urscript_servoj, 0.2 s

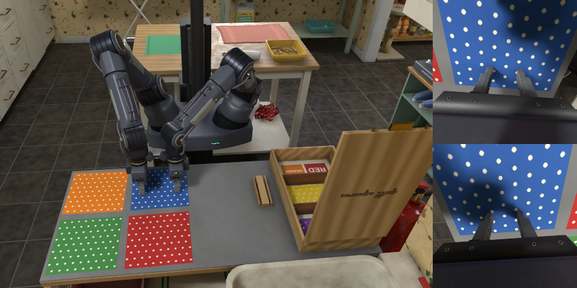R joints 4 31 3 105 -30 47 -71, 451 -233 13, 0 0 -100, 100 2 0, 45. L joints -34 59 8 80 -26 58 -33, 449 -110 13, 0 -1 -100, -100 -2 0, 45. Torso joints 491. Base. Camera 1397 -85 946, -78 9 -62, 11 99 2
servoj([0.0628, 0.5465, 0.0455, 1.8375, -0.5210, 0.8186, -1.2401]) # right
rq_move(152) # right
servoj([-0.5894, 1.0228, 0.1360, 1.3922, -0.4605, 1.0042, -0.5774]) # left
rq_move(152) # left
set_torso([0.491])
set_base([0.000, 0.000, 0.0000])

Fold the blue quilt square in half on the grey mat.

servoj([0.0652, 0.5526, 0.0441, 1.8392, -0.5223, 0.8114, -1.2400]) # right
rq_move(159) # right
servoj([-0.5894, 1.0291, 0.1347, 1.3912, -0.4612, 1.0024, -0.5764]) # left
rq_move(158) # left
